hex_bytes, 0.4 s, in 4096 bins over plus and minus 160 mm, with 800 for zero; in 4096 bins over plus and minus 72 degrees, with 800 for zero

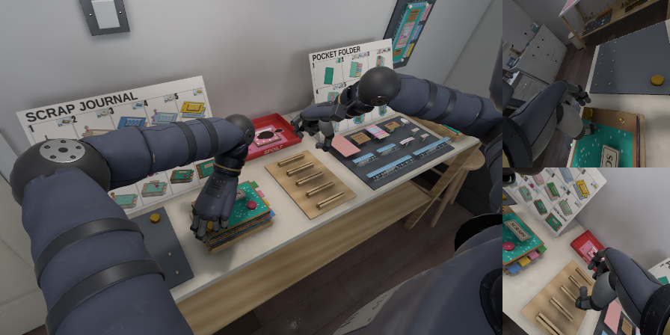R 173 426 541, 0 100 0, -71 0 70, 24, tips 17 20 106, 17 74 108, 7 44 74, -10 40 66, -22 39 60. L -65 520 351, 0 100 0, 39 0 92, 42, tips 12 -17 124, 24 -73 125, 6 -75 125, -10 -41 64, -22 -39 57. Base. Camera 598, 4 69 72, 100 -6 0

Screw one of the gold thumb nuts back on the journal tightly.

800800800800800800C008008008008008008008008008008008008008008008007F27FD7997FF8007E49048157DA80E8008008008008008008017FE8127FD7FF810800800800
